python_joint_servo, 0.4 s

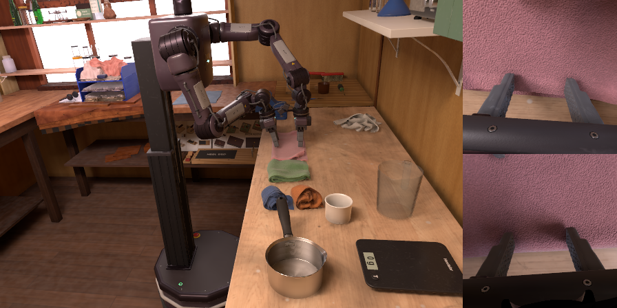R joints 14 2 -66 92 68 -90 -2, 400 41 912, 26 0 -97, 0 -100 0, 60. L joints 89 5 -128 73 -53 11 -19, 504 41 909, -2 0 -100, 0 100 0, 58. Torso joints 874. Base. Camera 404 -1392 1514, -13 90 -42, 99 11 -7
right.servo_j([0.245, 0.031, -1.148, 1.604, 1.191, -1.564, -0.041])
right.gripper.move(0.060)
left.servo_j([1.558, 0.089, -2.235, 1.266, -0.927, 0.187, -0.333])
left.gripper.move(0.058)
torso.move(0.874)
base.move(0.000, 0.000, 0.000)

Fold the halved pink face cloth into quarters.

right.servo_j([0.233, 0.022, -1.133, 1.597, 1.183, -1.549, -0.048])
left.servo_j([1.553, 0.089, -2.237, 1.263, -0.924, 0.186, -0.333])
